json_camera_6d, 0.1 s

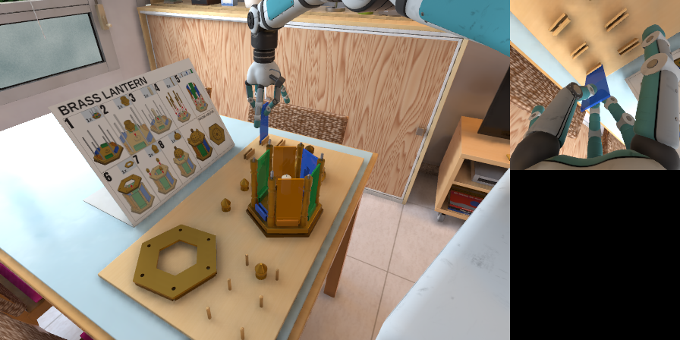R 27 -183 888, 1 82 58, -87 -28 41, 3, tips 0 -8 146, 97 -31 141, 6 8 148, -7 8 148, -99 -32 140. Camera 488, -1 -82 -58
{"arm": {"position": [0.027, -0.183, 0.888], "rotation": [-0.499, 0.506, -0.703, -0.866, -0.278, 0.415], "gripper": 0.003, "thumb": [0.000, -0.008, 0.146], "index": [0.097, -0.031, 0.141], "middle": [0.006, 0.008, 0.148], "ring": [-0.007, 0.008, 0.148], "little": [-0.099, -0.032, 0.140]}}

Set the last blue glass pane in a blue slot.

{"arm": {"position": [0.026, -0.192, 0.857], "rotation": [-0.453, 0.519, -0.725, -0.891, -0.251, 0.378], "gripper": 0.000, "thumb": [0.000, -0.003, 0.144], "index": [0.093, -0.030, 0.143], "middle": [0.001, 0.002, 0.144], "ring": [-0.002, 0.002, 0.144], "little": [-0.095, -0.030, 0.143]}}
